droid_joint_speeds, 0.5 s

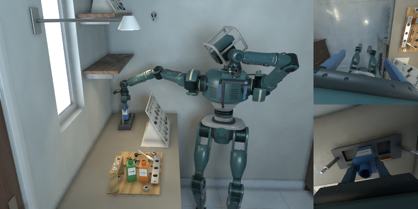R joints 78 120 -117 48 -59 68 -7, -53 -787 928, 1 0 -100, -96 -29 -1, 49. L joints 134 22 -102 88 -50 97 -116, 411 68 1261, 0 0 -100, 0 -100 0, 110. Torso joints 444. Base. Camera 1765 135 1683, -89 -32 -34, -33 94 -1

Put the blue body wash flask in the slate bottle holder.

[0.06, -0.03, -0.10, -0.01, 0.00, -0.05, 0.01, 0.64, 0.00, 0.00, 0.00, 0.00, 0.00, 0.00, 0.00, 0.00, 0.000, 0.000, 0.000, 0.000]
